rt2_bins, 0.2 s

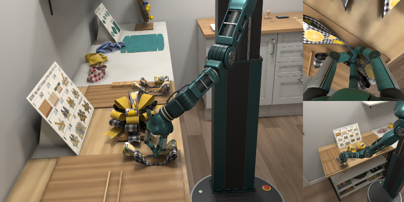R 443 -421 889, 0 -23 -97, 1 97 -23, 1, tips 0 2 147, 11 6 154, -10 6 154. Base. Camera 1574 -379 1633, -90 -3 -42, 0 100 -7

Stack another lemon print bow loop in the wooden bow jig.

0 128 128 132 128 128 128 221 128 127 129 128 128 128 128 128 128 128 128 128
